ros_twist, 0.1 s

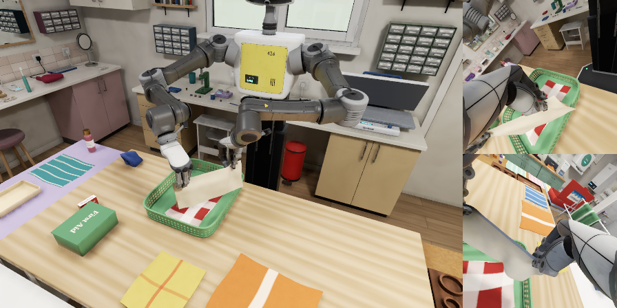R 748 -75 1073, 0 0 -100, 53 85 0, 0, tips 16 34 133, 23 48 133, 6 50 135, -11 51 132. L 580 29 1073, 0 1 -100, 53 85 1, 0, tips 17 -40 136, 25 -51 135, 3 -52 135, -11 -50 132. Base. Camera 1344 327 1658, -78 -30 -55, -38 93 2

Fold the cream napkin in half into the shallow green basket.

right_twist: {linear: {x: -0.001, y: 0.007, z: 0.001}, angular: {x: 0.00, y: 0.00, z: 0.00}}
right_gripper: {position: 0.000}
right_thumb: {thumb_x: 0.000, thumb_y: 0.000, thumb_z: 0.000}
right_index: {index_x: 0.000, index_y: 0.000, index_z: 0.000}
right_middle: {middle_x: 0.000, middle_y: 0.000, middle_z: 0.000}
right_ring: {ring_x: 0.000, ring_y: 0.000, ring_z: 0.000}
left_twist: {linear: {x: -0.001, y: 0.007, z: 0.000}, angular: {x: 0.00, y: 0.00, z: 0.00}}
left_gripper: {position: 0.000}
left_thumb: {thumb_x: 0.000, thumb_y: 0.000, thumb_z: 0.000}
left_index: {index_x: 0.000, index_y: 0.000, index_z: 0.000}
left_middle: {middle_x: 0.000, middle_y: 0.000, middle_z: 0.000}
left_ring: {ring_x: 0.000, ring_y: 0.000, ring_z: 0.000}
cmd_vel: {linear: {x: -0.003, y: -0.022}, angular: {z: -0.05}}
